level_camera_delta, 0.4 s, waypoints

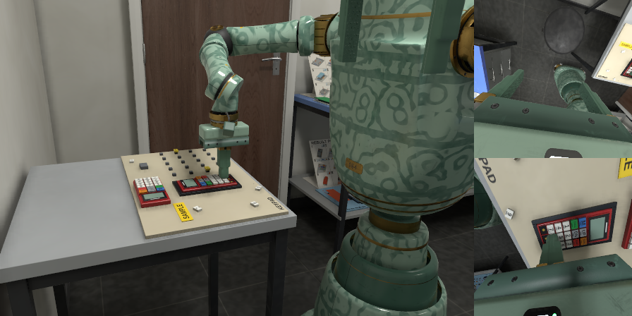R -26 334 855, 0 100 0, -93 0 -38, 0. L 152 22 394, 0 100 0, -38 0 93, 110. Base. Camera 372, 1 33 95, 100 -2 0

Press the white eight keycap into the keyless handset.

R500513500500500500501 L500500500 B500500500
